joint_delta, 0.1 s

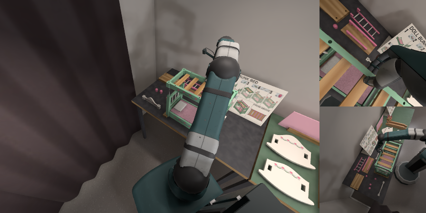R joints 49 45 60 70 16, 480 -445 348, -21 50 -84, 36 -76 -54, 16, tips 15 30 124, 21 60 125, 4 62 125. Torso joints 727. Base. Camera 9 138 895, 57 -29 -77, -45 -89 0

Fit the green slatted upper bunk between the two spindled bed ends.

R500503487514500485t500513496i500495498m500495499 B500500500
